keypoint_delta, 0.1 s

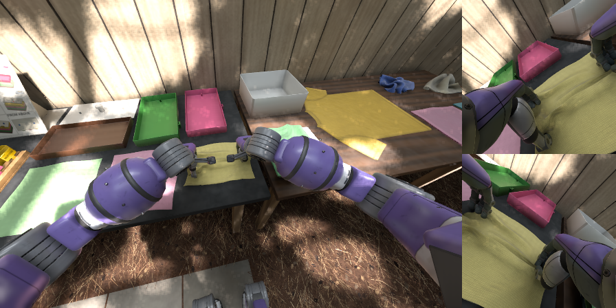R 43 470 353, 0 100 2, -20 -2 98, 3, tips 17 48 116, 20 61 123, 4 70 123, -12 78 121. L -135 467 320, 0 100 2, 21 2 -98, 65, tips 15 -7 124, 21 -87 125, 4 -89 125, -13 -86 122. Base. Camera 482, 0 78 63, 100 0 0

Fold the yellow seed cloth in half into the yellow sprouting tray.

R500503499499500504501500496t499492505i500495500m500492500r500485500 L501505496498500504501500494t501488500i500510500m500503500r500503500 B500500500
